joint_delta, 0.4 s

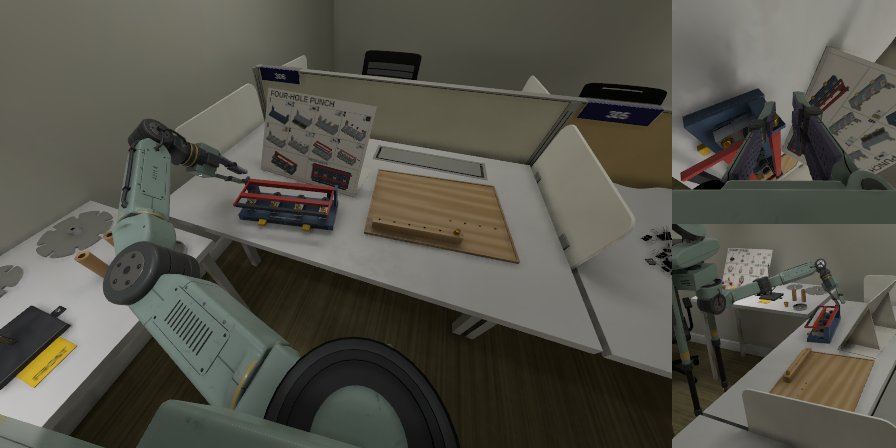R joints -75 85 68 48 -107 -82 122, 773 465 97, 55 -34 -76, 82 5 57, 21. Torso joints 566. Base. Head 12 48. Camera 233 16 544, 65 14 -74, 21 -98 0

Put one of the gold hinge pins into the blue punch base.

R478516493566513506421505 B500500500
